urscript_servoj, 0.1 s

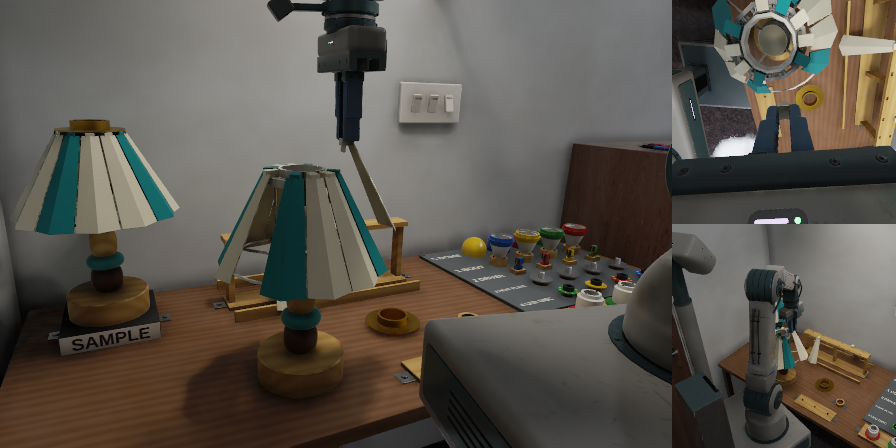R joints -29 8 9 113 -3 59 -60, 389 245 1116, 1 -1 -100, 99 17 1, 11. Torso joints 569. Base. Camera -206 389 1157, 94 -21 -26, -21 -98 2
servoj([-0.5007, 0.1483, 0.1618, 1.9740, -0.0467, 1.0243, -1.0534])
rq_move(230)
set_torso([0.569])
set_base([0.000, 0.000, 0.0000])

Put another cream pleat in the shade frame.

servoj([-0.5324, 0.1801, 0.1872, 1.9838, -0.0598, 0.9924, -1.0411])
rq_move(236)
set_base([0.000, 0.000, 0.0002])
